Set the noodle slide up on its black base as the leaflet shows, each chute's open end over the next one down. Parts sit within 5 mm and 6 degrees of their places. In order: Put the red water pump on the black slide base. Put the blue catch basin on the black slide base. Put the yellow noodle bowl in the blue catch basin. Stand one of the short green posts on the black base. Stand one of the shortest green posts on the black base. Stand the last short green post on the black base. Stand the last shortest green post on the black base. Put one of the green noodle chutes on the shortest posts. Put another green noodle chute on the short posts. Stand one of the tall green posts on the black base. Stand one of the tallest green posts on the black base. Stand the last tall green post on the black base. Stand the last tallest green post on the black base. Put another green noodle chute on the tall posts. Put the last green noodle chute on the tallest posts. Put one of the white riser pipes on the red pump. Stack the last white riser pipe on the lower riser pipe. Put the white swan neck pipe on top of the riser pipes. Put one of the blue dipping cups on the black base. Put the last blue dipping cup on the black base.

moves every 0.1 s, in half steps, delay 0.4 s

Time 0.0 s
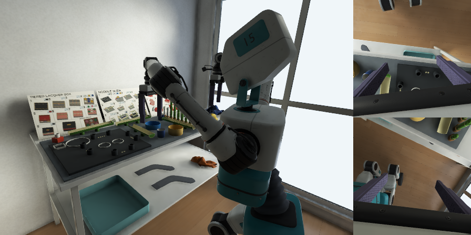C516 R563555523500600500551500586128e635506521 L471566469500600500449500414128e492512398

hold
R500496500 L500496500
R500486500e500486500 L500486500e500486500
R500474500e500472500 L500474500e500472500
R500464500e500462500 L500464500e500462500
R500454500e498458499 L500454500e501460503
R500450500e498458499 L500450500e503458503
R500456500e500460500 L500456500e502460501
R500462500e500460500 L500462500e500460500
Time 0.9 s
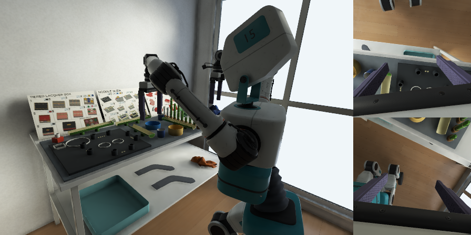C516 R563549523500600500551500586128e635501521 L471560469500600500449500414128e492507398

R500462500e500460500 L500462500e498460499
R500460500e500460500 L500460500e498460499
R500458500e500458500 L500458500e500460500
R500458500e500458500 L500458500e500458500
R500458500e500458500 L500458500e500458500
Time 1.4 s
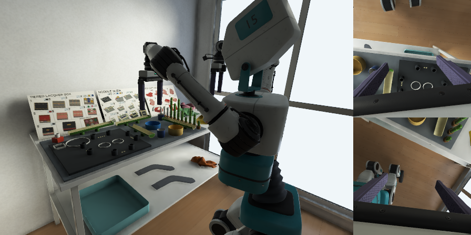C516 R563538523500600500551500586128e635491521 L471549469500600500449500414128e492498399

R500460500e500460500 L500460500e500458500
R500460500e500460500 L500460500e500460500
R500462500e500460500 L500460500e500460500
R500464500e502462501 L500464500e498460499
R500472500e503464503 L500474500e497462497
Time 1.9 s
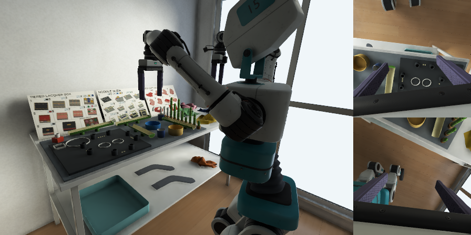C516 R563525523500600500551500586128e635477521 L471536469500600500450500414128e492484399

R500486500e503478503 L500486500e497476497
hold
hold
hold
hold
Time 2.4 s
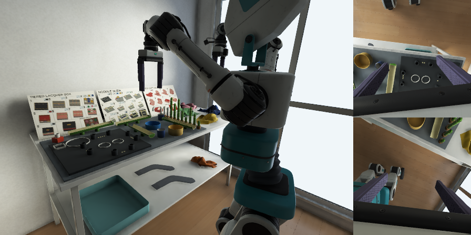C516 R563516523500600500551500586128e635468521 L472528469500600500449500414128e492474398

hold
B500500498
B500500492
L500500500 B500500482
B500500473
R502500501 L501500503 B500500464
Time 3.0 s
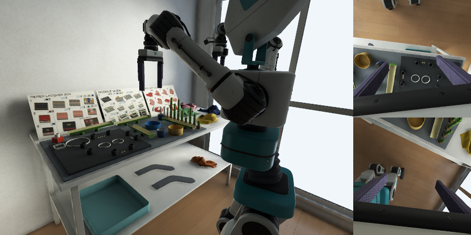C516 R563516523500600500551500586128e636468521 L472528469500600500449500414128e492474398

B500500456
R502500501 B500500449
B500500442
L502500501 B500500436
B500500431
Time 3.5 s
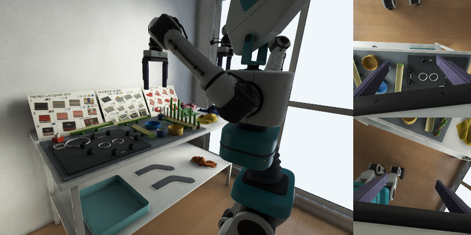C516 R573516525500600500559500581128e644468517 L477528480500600500441500419128e491474406

R503498499 B500500427
B500500424
L500498500 B500500422
R500500500 B500500421
B500500421
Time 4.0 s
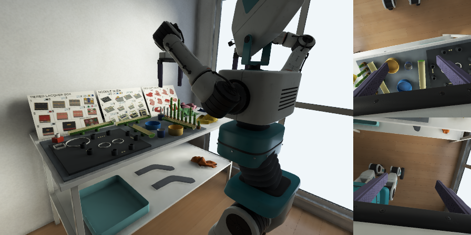C516 R601516525500600500577500564128e666468501 L496528505500600500423500436128e491474429

B500500423
L500500500 B500500425
B500500428
B500500433
B500500439
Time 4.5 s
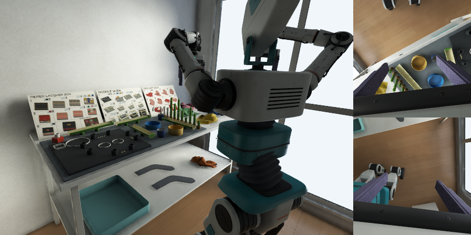C516 R636516514500600500594500535128e691468467 L531528530500600500406500465128e502474462

B500500445
B500500452
L498500499 B500500459
R499500502 B500500467
B500500476
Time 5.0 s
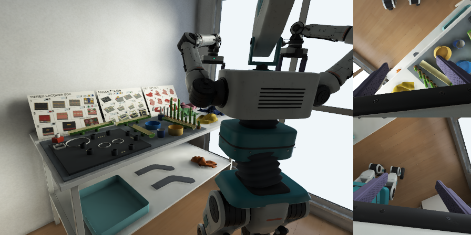C516 R659516499500600500599500510128e701468439 L561528540500600500401500489128e517474482

R497500501 B500500486
R497500501 L497500501
B506500504
B518500513
B530501522
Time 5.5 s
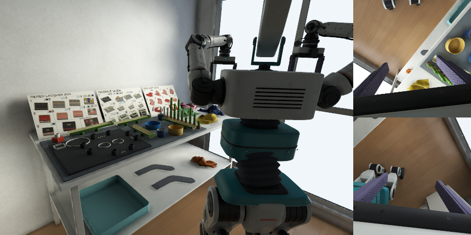C516 R668516490500600500600500499128e703468426 L576528542500600500400500501128e524474490

R499502508 B541501530
L497502503 B550501536
B557502541
B561503544
B562503545
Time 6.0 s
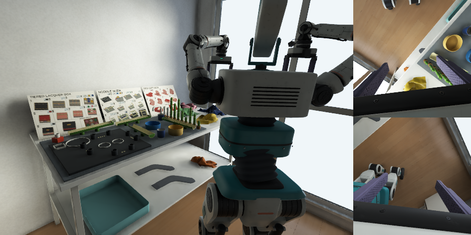C516 R664516503500600500600500504128e702468437 L569527551500600500400500496128e521474494

R497500501 B560502544
B557502542
B551502538
B543502532
B533501524
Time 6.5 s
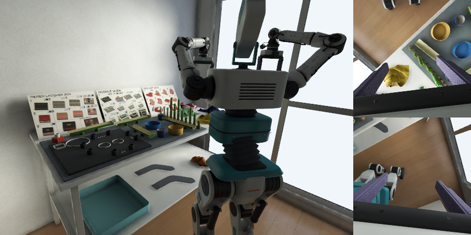C516 R646516548500600500598500520128e695468487 L544528579500600500402500479128e507474514

B522500516
R504500495 L503498497 B509500507
L503498497
hold
hold
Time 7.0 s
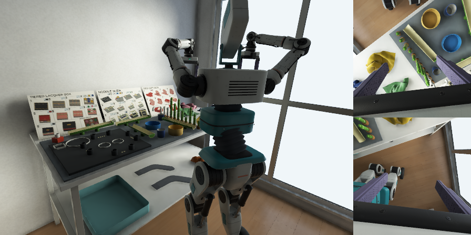C516 R627516580500600500595500533128e681468531 L522528598500600500406500467128e492474530

hold
hold
hold
L491486495498494499460
L480476490498488499460
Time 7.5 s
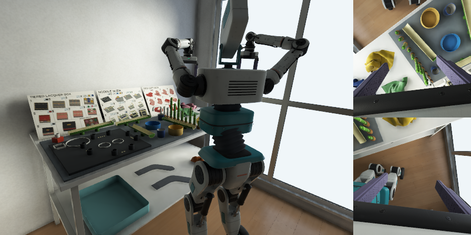C516 R627517580500600500594500533128e681468531 L522528598500600500406500467128e492474530

L466486483496478499460
L454502476494470498500
L446514473493466495500
L444518472493464495460
L446518473493464495460
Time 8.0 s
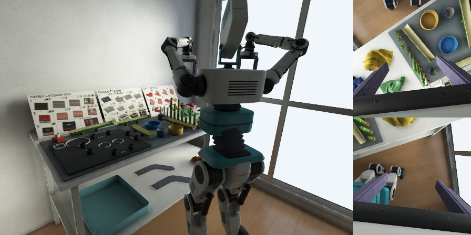C516 R627516580500600500594500533128e681468531 L519525596500600499408500461128e491473530

L446518473493464495476e460500470
L446518473495464496500
L447518471495464496500
L446518473496464494500
L445518475496464494500
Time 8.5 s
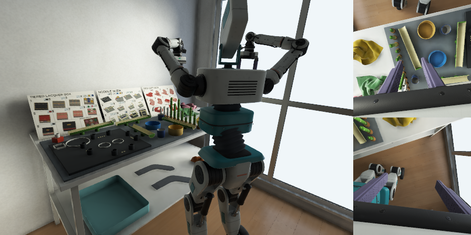C516 R627516580500600500594500533128e681468531 L503529588507600494429500430046e477474521

L445516475496464494500
L445518475497464492500e465508463
L445518475497464492500
L448516473498464493500e459520461
L447518475498464493500e455532461
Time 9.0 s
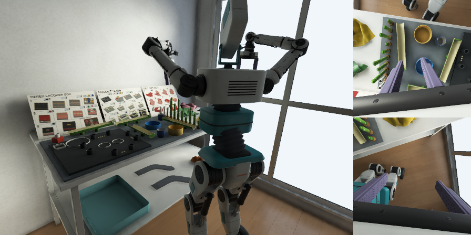C516 R627516580500600500594500533128e681468531 L488534580514599494458500409046e464476511

L445518475498464493500
L445518475498464493500
L447518477500466494500e465534458
L445518476500466494500e466536459
L445520476500464494500e472532457
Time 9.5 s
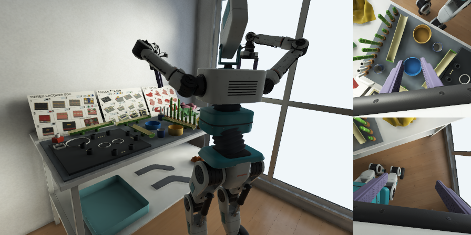C516 R627516580500600500594500533128e681468531 L473539573523597498492500400046e453482500

L447518477500464494500e474534456
L445518476500464494500e476538456
L444520478503464493500
L444520478503464493500
L444520478504464495500
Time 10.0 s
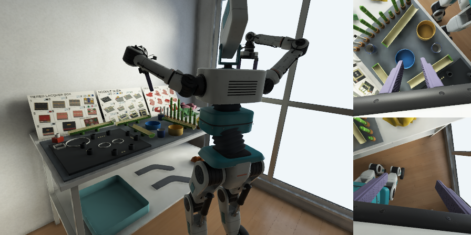C516 R627516580500600500594500533128e681468531 L457544567529595508527500404046e445492487

L444520478504464495500e487538456
L442518478504464495500e489540457
L440520477504464495500
L442522478504464495500
L442520478506464496500
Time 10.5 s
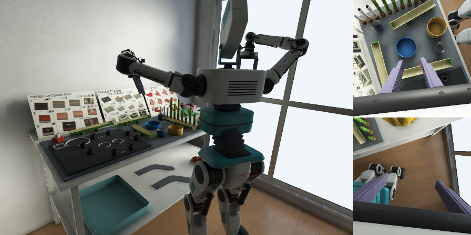C516 R627516580500600500594500533128e681468531 L442550561530593522559500419046e440502475

L441518479506464496500
L440520477505464498500
L440522477505464498500
L440522477507464498500
L440522479507464498500
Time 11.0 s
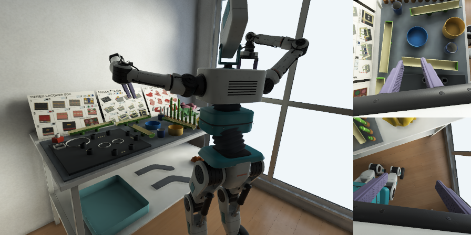C516 R627516580500600500594500533128e681468531 L427555555525590535581500442046e439510465

L440520477507464498500
L438520476507464498500
L438522476507464498500
L438522476506464500500
L438522476506464500500e511528478
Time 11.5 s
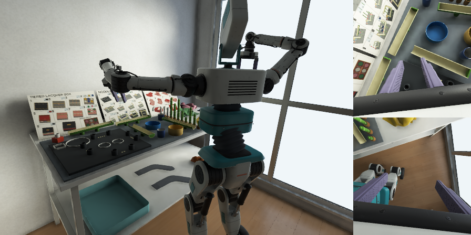C516 R627516580500600500594500533128e681468531 L408561548512587548597500477046e440520454

L438522476508464501500e510532480
L437522475507462503500
L437522474507462503500
L438522472506464502500
L437522474506464502500
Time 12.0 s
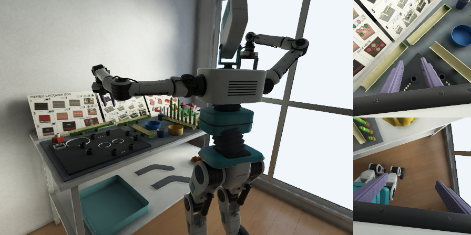C516 R627517580500600500594500533128e681468531 L393567542496584555600499508046e441526449

L437522474507464505500
L436524471507464505500
L436522471507464505500
L438524472507464505500
L438524472504464506500
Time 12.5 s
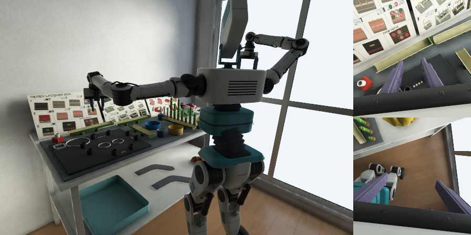C516 R627516580500600500594500533128e681468531 L373574534472579555589500545046e444531444

L439524470504464506500
L437524469504462506500
L438522467504462506500
L439522468503464508500
L438524467503464508500
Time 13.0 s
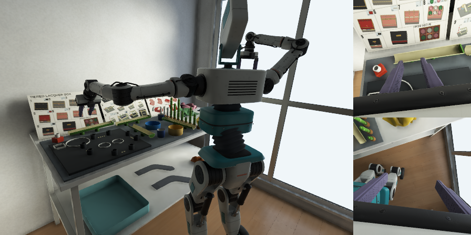C516 R627516580500600500594500533128e681468531 L357580527453575547571500571046e444531443

L438524467503464508500
L439526468503462508500
Re501500498 L440526466502462507500e484492563
L442526467502464507500
L444538463502462507500
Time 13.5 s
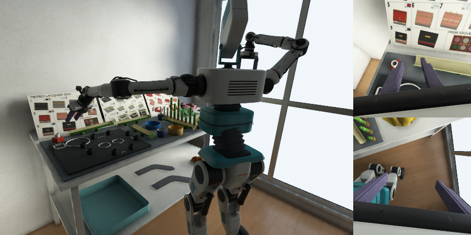C516 R627516580500600500594500533128e681468531 L338587517434569528539500592046e440524452

L461540479500474504500
L477534487499486504500
L490520494
hold
L500500500500498500500
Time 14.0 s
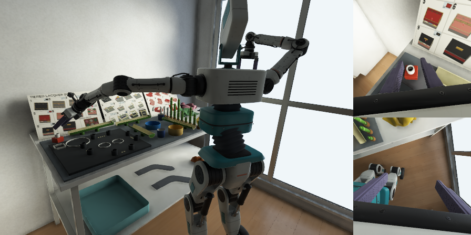C516 R627516580500600500594500533128e681468531 L324596509424565507508500600046e437525471

L501500498
L501502498500500500500
hold
L500502500
L503516499500498500500
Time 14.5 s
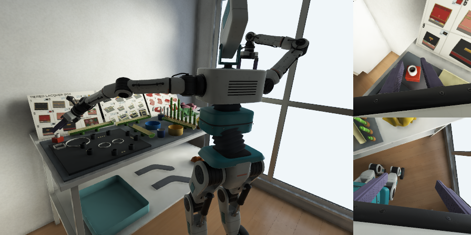C516 R627516580500600500594500533128e681468531 L322598508423564504505500600046e437527475

L503532497500496500500
L503538499
L502534501
L500518500
L500504500
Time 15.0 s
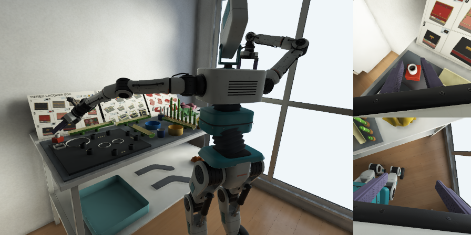C516 R627516580500600500594500533128e681468531 L323601507423564503504500600046e437528475

hold
hold
L500500500500500500460
L500500500500500500460
L500500500500500500460
hold
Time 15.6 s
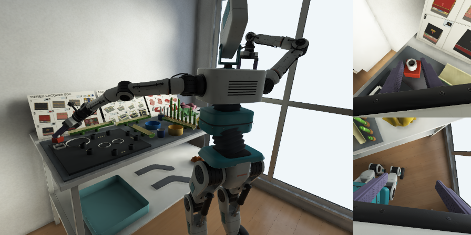C516 R627516580500600500594500533128e681468531 L323607507423564503504500600046e438532479

L500500500500500500471
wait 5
L501484498
L504466495500502500500
L512456479500512500500
L524458464500520500500
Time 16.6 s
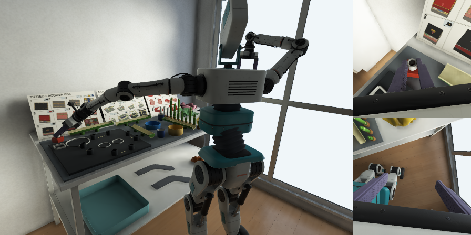C516 R627516580500600500594500533128e681468531 L323607507423564503504500600025e438532479

L533468453500528500500
L539478449500532500500
L541484445500534500500
L541490445501534498500
L539496449502532501500
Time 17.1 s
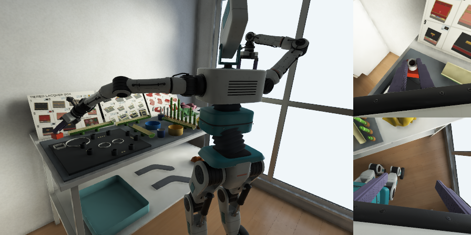C516 R627516580500600500594500533128e681468531 L328597500424564513517501599025e439525457

L535502454502528501500
L524514466500518500500
L515524482500512500500
L505518493
hold
